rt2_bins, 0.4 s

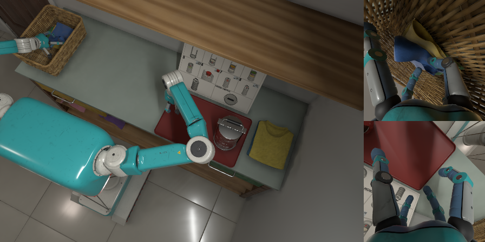R 403 -344 189, 1 0 -100, 19 98 0, 80, tips 0 -88 115, 44 0 123, 0 5 122, -45 0 123. L 537 469 54, 73 0 -69, -68 -14 -72, 20, tips 0 17 123, 96 0 109, 0 -16 123, -88 0 115. Base. Camera -44 -583 1330, 31 14 -94, 40 -92 0

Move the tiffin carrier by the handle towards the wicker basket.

0 128 128 128 128 128 128 95 128 128 129 128 128 128 128 128 128 128 128 128 123 127 128 127 138 128 215 128 128 128 128 128 128 128 128 128 128 128 128 128 128 128
